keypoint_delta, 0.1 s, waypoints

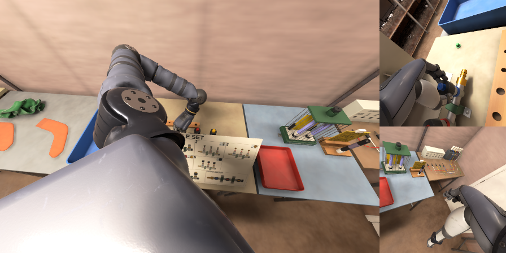R 550 197 -130, 0 100 0, 83 0 55, 96, tips 15 -12 123, 21 106 124, 4 106 125, -13 107 122, -28 104 102. L -47 616 366, 0 100 0, 76 0 65, 29, tips 16 -24 124, 24 -68 125, 6 -68 125, -10 -41 57, -21 -40 52. Base. Head 57 58. Camera 734, 0 85 53, 100 0 0

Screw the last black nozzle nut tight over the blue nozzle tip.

R500500499t500500500 L501501500494500464503500535t499483496i499508499m500507498r500500499l500500500 B500500500 E498500
